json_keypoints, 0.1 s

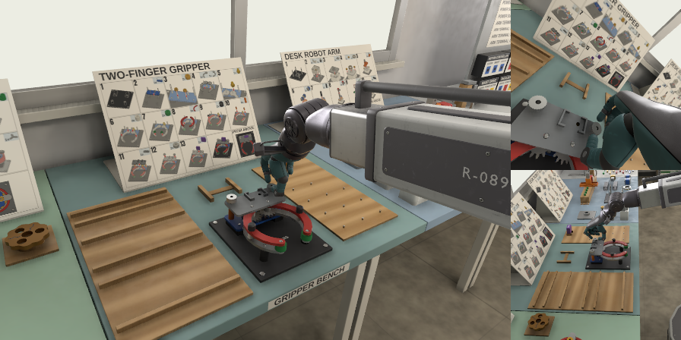R 691 -11 67, -1 0 -100, 98 -20 -1, 11, tips 18 27 103, 17 69 105, 7 36 86, -8 31 76, -18 31 68. Base. Camera 83 401 510, 75 -45 -48, -49 -87 5
{"arm": {"points": [692.3, -11.1, 186.6, 675.7, -7.9, 66.8, 706.0, -14.1, 66.4], "thumb": [17.9, 26.5, 103.4], "index": [17.4, 69.1, 105.5], "middle": [6.6, 35.8, 85.5], "ring": [-8.3, 30.9, 76.4], "little": [-18.1, 31.1, 68.5]}, "base": [0.0, 0.0, 0.000]}

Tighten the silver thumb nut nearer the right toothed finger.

{"arm": {"points": [692.0, -14.0, 187.4, 676.7, -16.6, 67.4, 707.1, -10.4, 67.4], "index": [18.2, 68.9, 105.7], "middle": [6.5, 35.9, 85.4], "ring": [-9.2, 31.6, 78.2], "little": [-18.0, 31.8, 69.8]}, "base": [0.1, -0.1, 0.000]}
